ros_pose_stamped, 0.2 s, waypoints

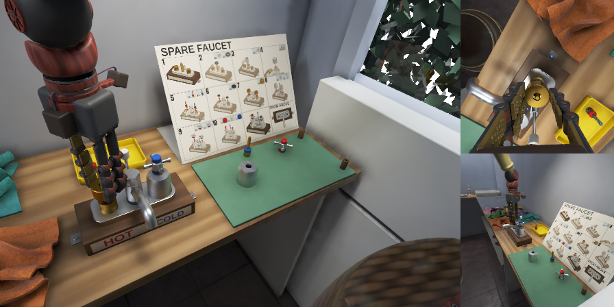R 441 385 987, 1 0 -100, 54 84 0, 39. Camera 57 256 1350, 76 -20 -62, -19 -98 9
pose: {position: {x: 0.4410, y: 0.3846, z: 0.9870}, orientation: {x: 0.283, y: 0.959, z: 0.001, w: 0.004}}
gripper: {position: 0.0389}

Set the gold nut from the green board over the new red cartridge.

pose: {position: {x: 0.4403, y: 0.3847, z: 0.9822}, orientation: {x: 0.283, y: 0.959, z: 0.002, w: 0.004}}
gripper: {position: 0.0295}
